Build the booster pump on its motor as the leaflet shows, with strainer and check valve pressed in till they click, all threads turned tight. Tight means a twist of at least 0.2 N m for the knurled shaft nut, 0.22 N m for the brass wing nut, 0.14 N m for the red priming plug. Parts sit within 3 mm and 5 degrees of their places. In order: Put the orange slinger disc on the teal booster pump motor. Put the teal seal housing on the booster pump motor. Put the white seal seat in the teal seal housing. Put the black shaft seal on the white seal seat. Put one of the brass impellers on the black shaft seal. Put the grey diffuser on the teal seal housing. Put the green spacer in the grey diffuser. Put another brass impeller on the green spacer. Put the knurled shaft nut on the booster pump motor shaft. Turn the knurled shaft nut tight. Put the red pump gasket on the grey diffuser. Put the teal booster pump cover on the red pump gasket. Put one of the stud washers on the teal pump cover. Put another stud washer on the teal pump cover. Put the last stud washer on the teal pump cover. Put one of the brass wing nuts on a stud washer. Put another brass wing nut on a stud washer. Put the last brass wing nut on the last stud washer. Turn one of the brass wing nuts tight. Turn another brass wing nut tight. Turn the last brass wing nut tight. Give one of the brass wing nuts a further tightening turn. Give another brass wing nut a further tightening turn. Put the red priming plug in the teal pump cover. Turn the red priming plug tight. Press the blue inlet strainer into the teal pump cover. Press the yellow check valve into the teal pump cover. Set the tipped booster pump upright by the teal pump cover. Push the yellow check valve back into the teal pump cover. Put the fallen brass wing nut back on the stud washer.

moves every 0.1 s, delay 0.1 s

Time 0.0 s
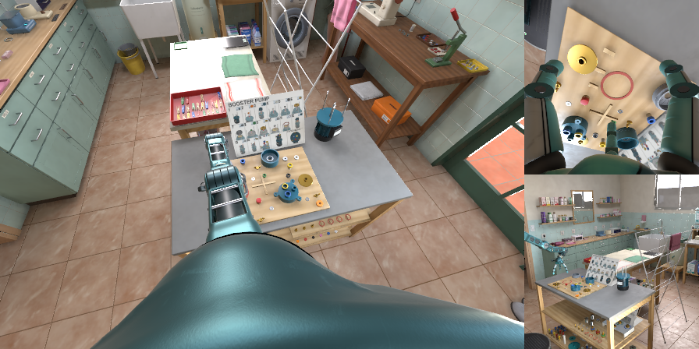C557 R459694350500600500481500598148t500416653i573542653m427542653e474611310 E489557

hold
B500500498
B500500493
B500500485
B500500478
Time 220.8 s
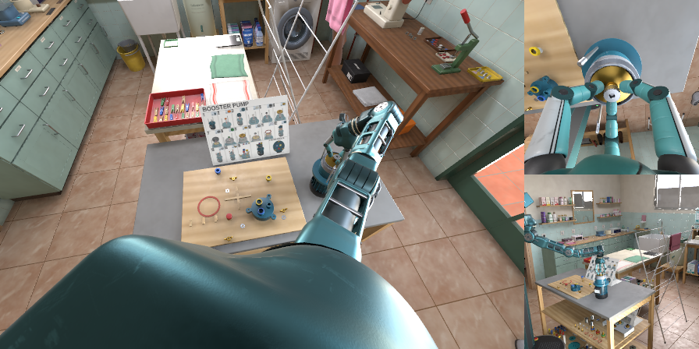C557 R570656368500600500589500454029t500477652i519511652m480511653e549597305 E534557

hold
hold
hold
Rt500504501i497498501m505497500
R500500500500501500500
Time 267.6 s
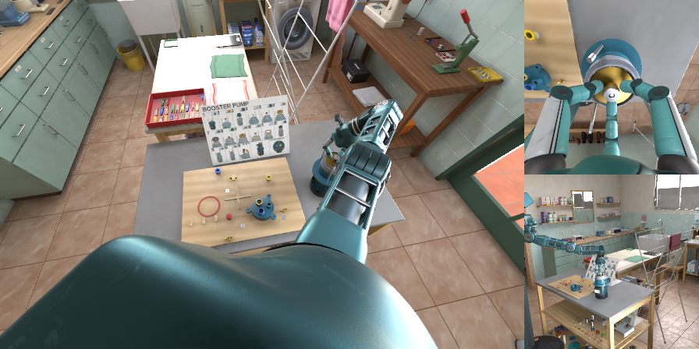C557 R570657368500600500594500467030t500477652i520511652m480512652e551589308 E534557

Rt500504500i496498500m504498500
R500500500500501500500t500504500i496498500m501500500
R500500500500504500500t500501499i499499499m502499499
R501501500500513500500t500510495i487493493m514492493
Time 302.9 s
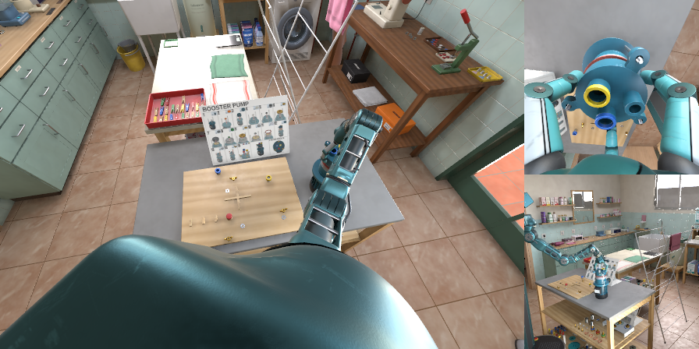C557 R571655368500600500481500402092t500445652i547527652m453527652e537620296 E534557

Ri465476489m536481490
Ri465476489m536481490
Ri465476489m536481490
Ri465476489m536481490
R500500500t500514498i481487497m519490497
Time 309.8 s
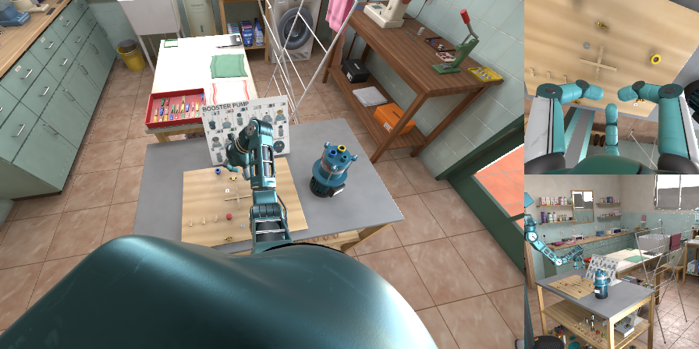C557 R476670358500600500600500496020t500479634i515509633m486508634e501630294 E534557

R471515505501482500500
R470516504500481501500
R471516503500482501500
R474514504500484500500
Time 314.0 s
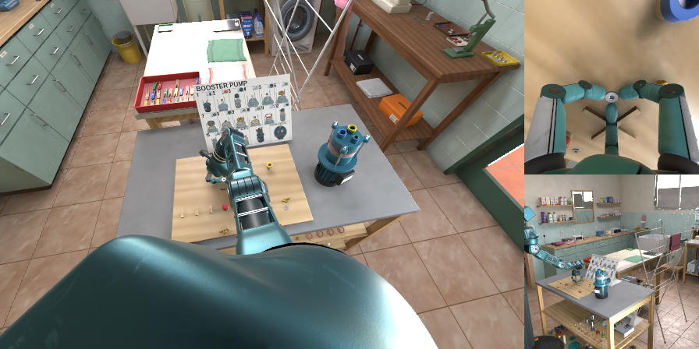C557 R455689361500600500592500540021t500482637i517510636m484510637e488616305 E534557

Rt500504500i496498500m504497500
Rt500504500i496498500m504497500
Rt500504500i496498500m504497500
Rt500500499i498499499m502499499
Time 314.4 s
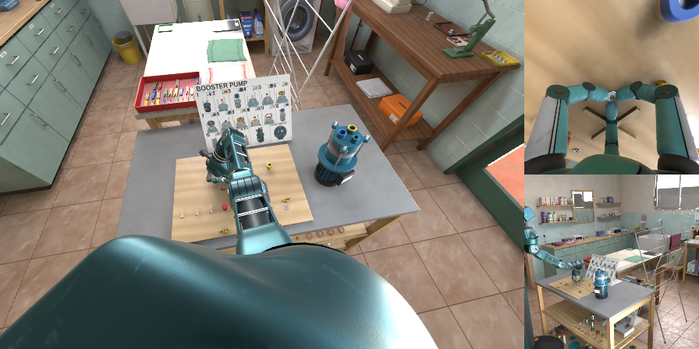C557 R455689361500600500592500540014t500486637i514508637m487508637e488616306 E534557

Rt500502497i496498496m505497496
Ri495497496
hold
hold
R500499500
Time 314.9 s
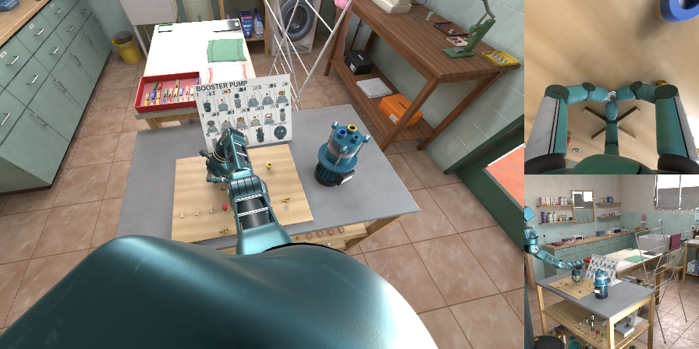C557 R455689361500600500592500540014t500485636i514508637m487507637e488616305 E534557

R500494500e500493501
R500487500e500485501
R500480500e500479501
R501475499e500479499
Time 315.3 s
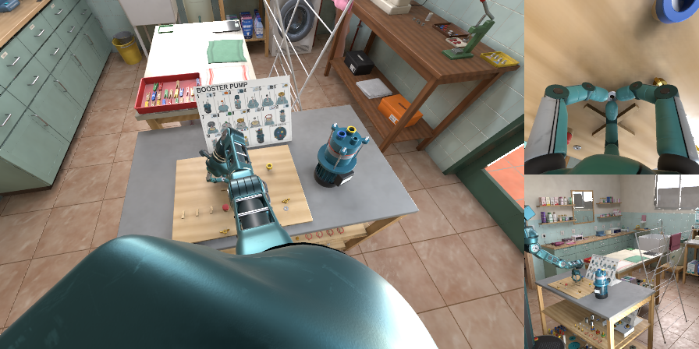C557 R455689360500600500592500540014t500485636i514508637m487507637e488616305 E534557

R501471500e500479499
R500474500e500479500
R500478500e500478500
R500478499e500478500
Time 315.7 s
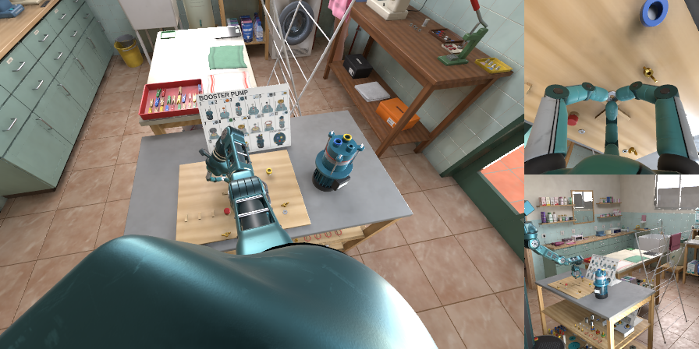C557 R455687361500600500592500540014t500485636i514508637m487507637e488617305 E534557

R500477500e500477500
R500478500e500477501
R500479500e500478501
R500479500e500479500
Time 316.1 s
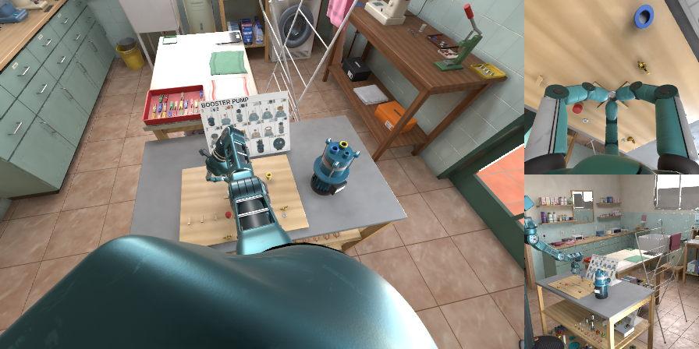C557 R455687361500600500592500540014t500485636i514508637m487507637e488617305 E534557

R500479500e500479500
R500480499e500478500
R500484499e499475502
R500490500e499481502
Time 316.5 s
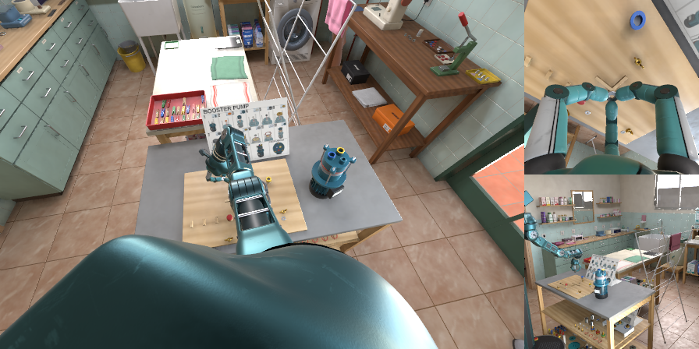C557 R455688361500600500592500540014t500485636i514508637m487507637e488617305 E534557

Re500493501
hold
hold
hold
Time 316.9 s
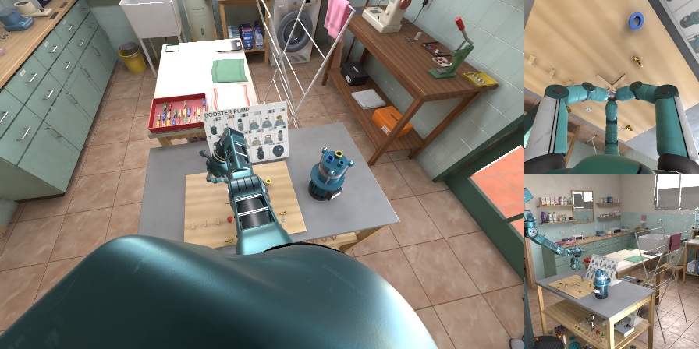C557 R455689361500600500592500540014t500485636i514508637m487507637e488616306 E534557

hold
R511494500500504500500
R523487501500509500500t500502499i495497496
R536481502500513500500
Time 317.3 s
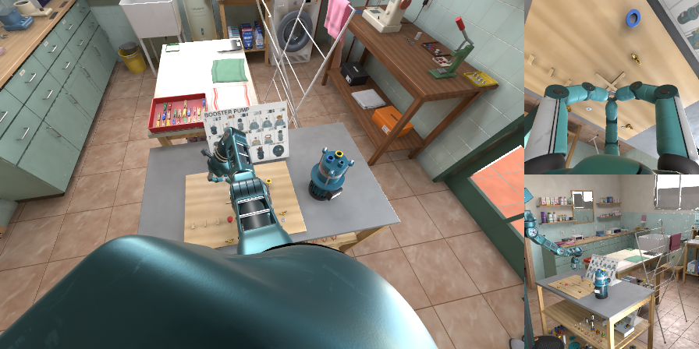C557 R459687361500600500593500537014t500485636i514508637m487507637e489617305 E534557

R545477502500516500500
R550475502499518500500
R550476502499519500500
R550476502500519499500
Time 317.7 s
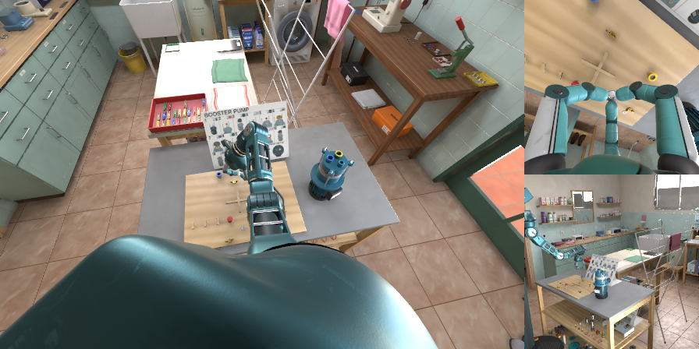C557 R477678362499600500599501513014t500485636i514508636m487507637e499625299 E534557

R551477501500519499500
R552477500500519500500
R552479498499519500500
R552482496499519499500
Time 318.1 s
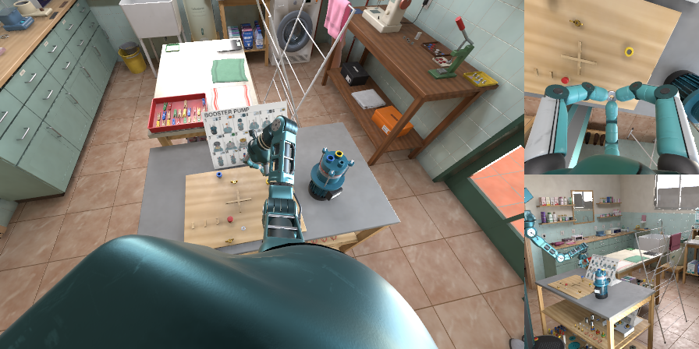C557 R499668362499600501599501485014t500485637i514508636m487507637e509628296 E534557

R553484494500519499500
R553487490500519500500
R553490487500519500500
R553493484499518499500
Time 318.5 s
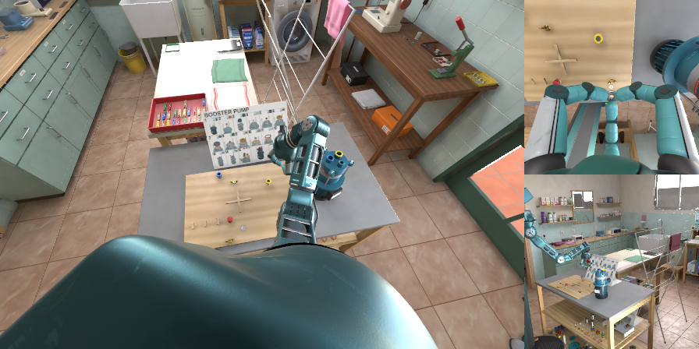C557 R521661359499600500591501458014t500485637i514508636m487507637e519629293 E534557

R553492483499518499500
R550486487500519500500
R549481493500519500500
R549487498500518499500
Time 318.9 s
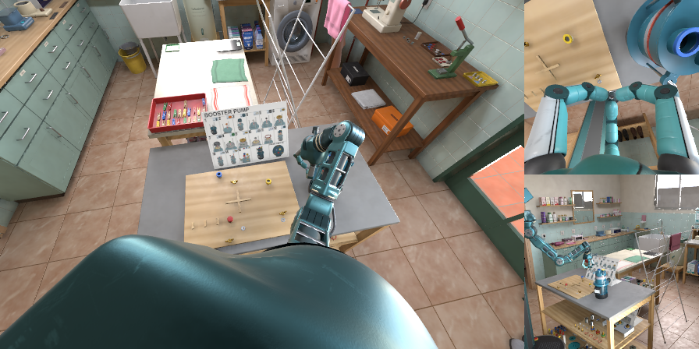C557 R543657353499600500576501435014t500485637i514508636m487507637e529629289 E534557

R548498500500517499500
R540503500500514499500
R529503500500510499500
R515502500
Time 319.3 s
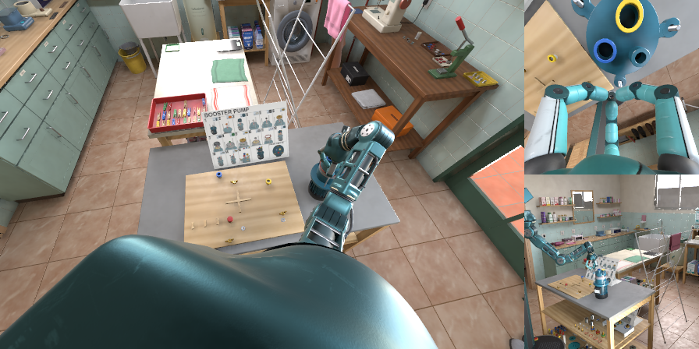C557 R562655353500600500559500419014t500485637i514508636m487507637e538625289 E534557

Ri496497497m505496496
R499500500500500500500
R499500500
hold
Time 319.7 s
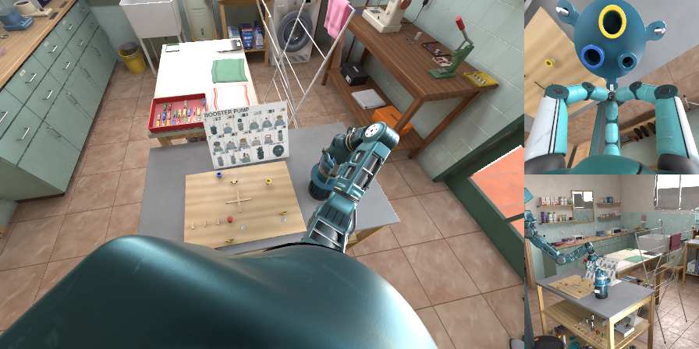C557 R564656353500600500557500418014t500485637i514508636m487507637e540625289 E534557

hold
R500505500
R500510500
R500511500
R500508500i497497497m504496496
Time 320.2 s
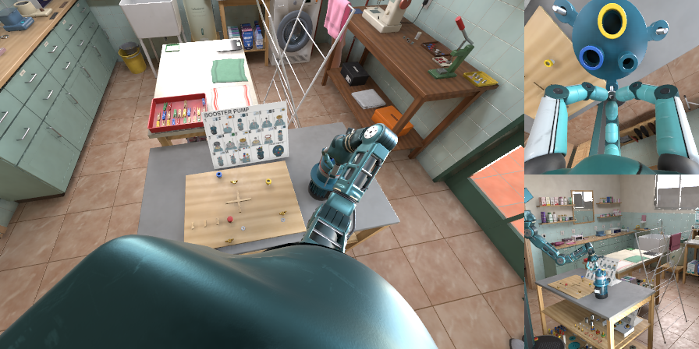C557 R564658353500600500557500418014t500485637i514508636m487507637e539625289 E534557

R500505500i497497497m504496496
Ri497497497m504496496
Ri497497498m504496497
Ri497497498m504496497
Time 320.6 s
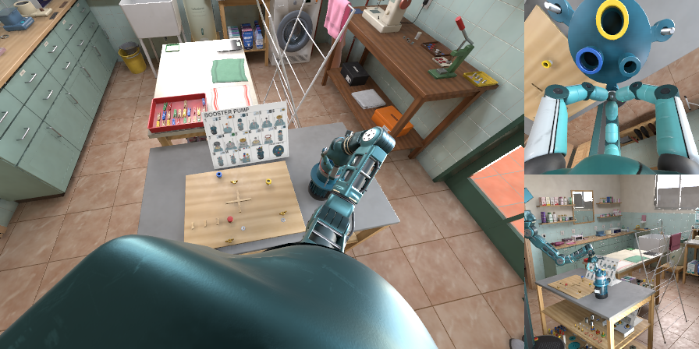C557 R564660353500600500557500418014t500485637i514508636m487507636e539626288 E534557

R500500500i497497498m504496497
R500504500i497497498m504496497
R500508500i497497498m504496497
R500506500i497497498m504496497
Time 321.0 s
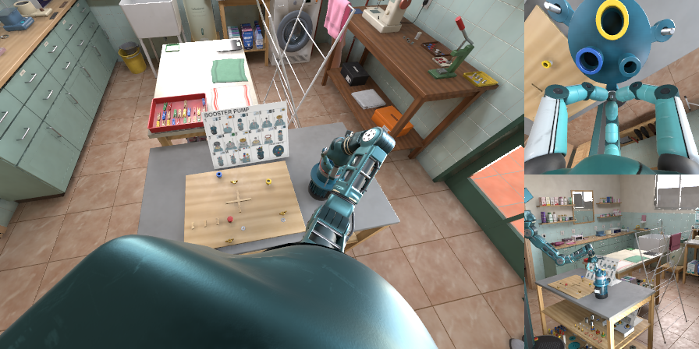C557 R564661353500600500557500418014t500485637i514508636m487507636e539626288 E534557

R500502500i497497498m504496497
Ri497497498m504496497
Ri497497498m504496497
Rt500502499i498497498m503497497
Rt500501499i499499499m501499499
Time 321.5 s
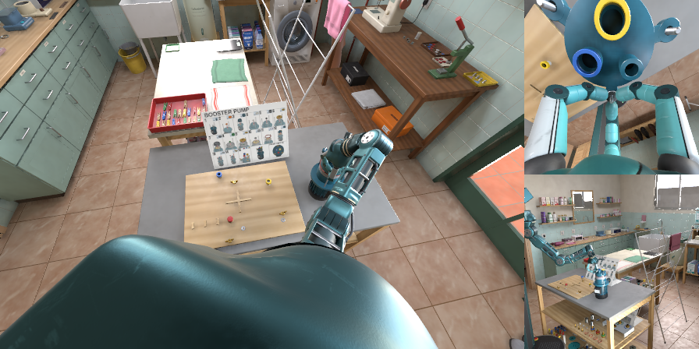C557 R564663353500600500557500418014t500485637i514508636m487507636e539626288 E534557

Rt500499500i501500500m499500500
Rt500498500i501501500m499501500
Rt500497500i502501500m498501500
Rt500496500i504502500m496502500
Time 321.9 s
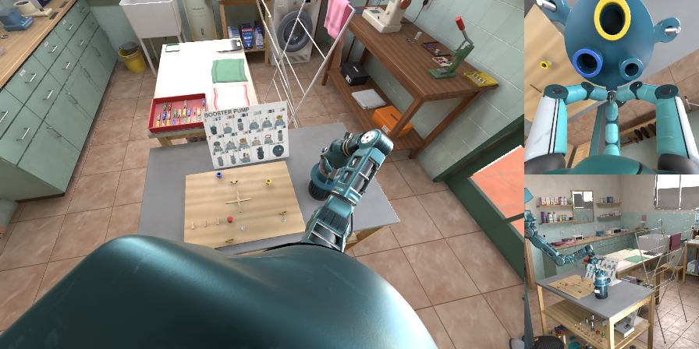C557 R564663353500600500557500418016t500484637i514508636m487508636e539626288 E534557

Rm496502500
Rt500498500
R500498500
R500489500
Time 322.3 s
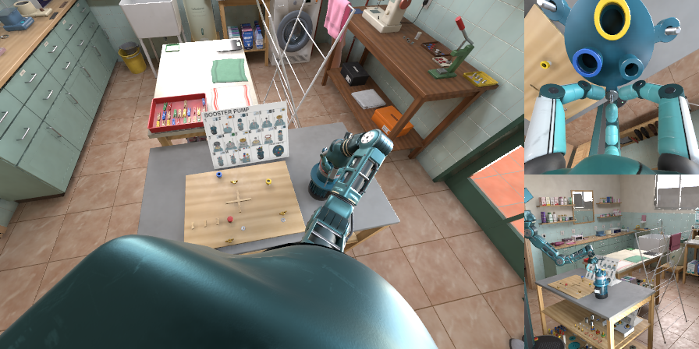C557 R564663353500600500557500418023t500480637i517510636m483510636e539626288 E534557

R497479499500499500500
R484477495500494500500
R470483491500488500500
R461497500500484500500
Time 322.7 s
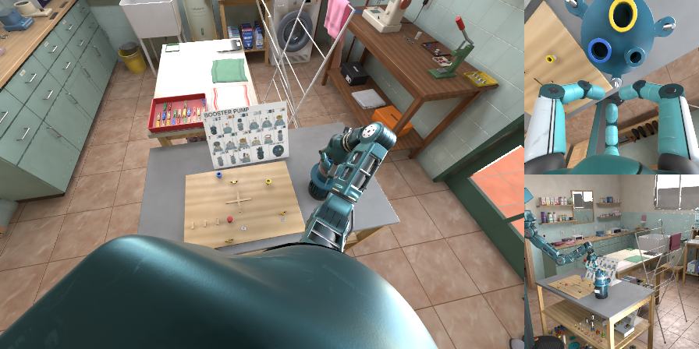C557 R560655352500600500562500421024t500480637i518510636m483510636e538626288 E534557

R458509510500482500500
R457519506499482500500
R460525496499484500500
R467534487500487500500
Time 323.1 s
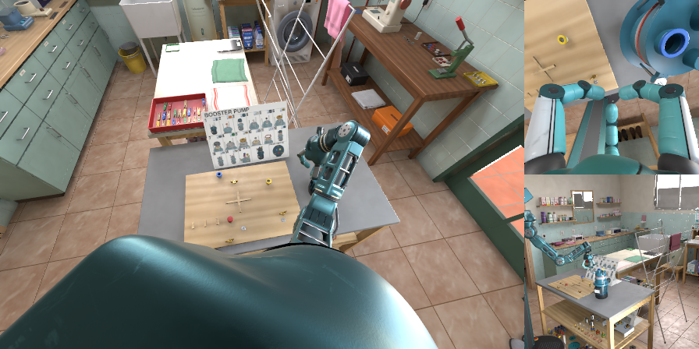C557 R543659353501600500580500440024t500480637i518510636m482510636e531629289 E534557

R475541481500490501500
R480545478500493501500
R484547478500494501500
R486548479500494500500
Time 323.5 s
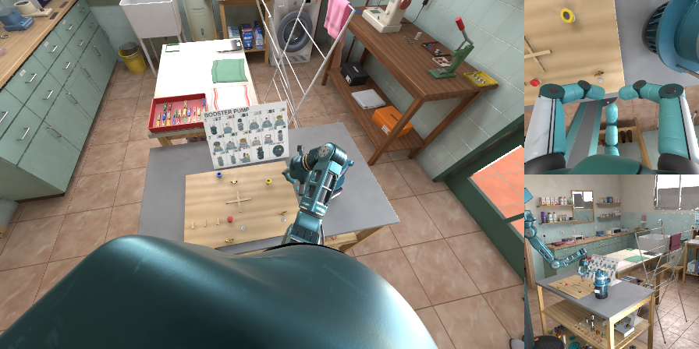C557 R532677345500600500587500451024t500480637i518510636m482510636e523637280 E534557

R486548479500494500500
R487548479500494500500
R488547479501495500500
R488546479501495500500i500500501
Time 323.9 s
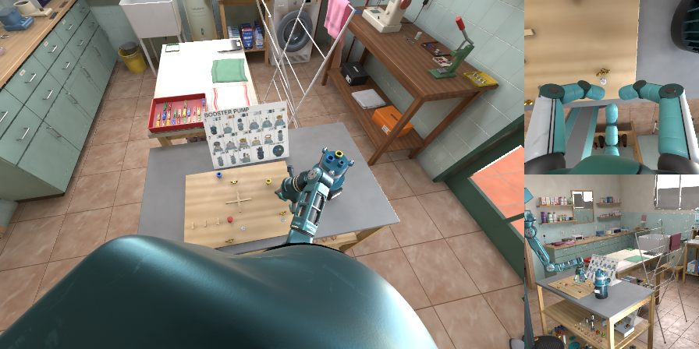C557 R526697336500600500591500459024t500480637i518510636m482510636e517643269 E534557

R489543480500495500500
R492534484500496500500
R495524489
R497513495500499500500
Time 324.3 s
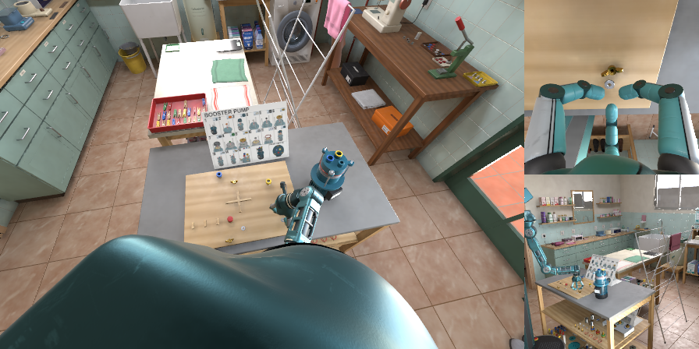C557 R523713329500600500594500465024t500480637i518510637m482510636e514646263 E534557

hold
hold
R500499500
R500501500t500498500i501501500m498501500
R500510500
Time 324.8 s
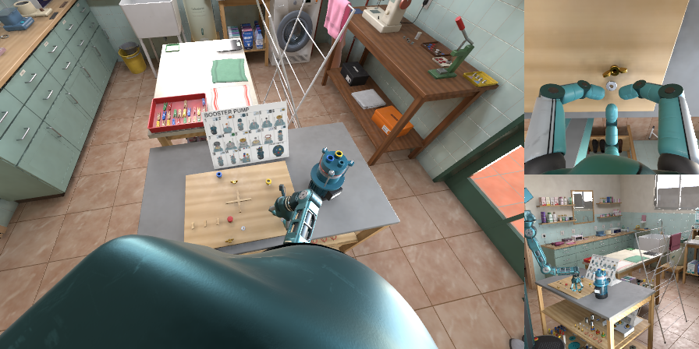C557 R522716328500600500594500465024t500480637i518510637m482510636e514646262 E534557

R500519500
R500519500
R500515500
R500508500
